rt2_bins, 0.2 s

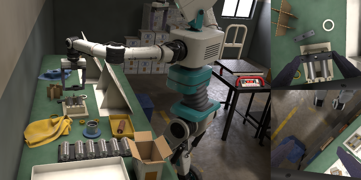R 420 -133 397, 0 0 -100, 0 100 0, 128. L 449 547 120, 1 0 -100, -50 -87 0, 96. Base. Camera -660 1343 769, 58 -70 -43, -74 -67 9

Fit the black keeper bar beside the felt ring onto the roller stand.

0 128 128 128 128 128 128 0 125 131 121 129 128 125 84 128 128 128
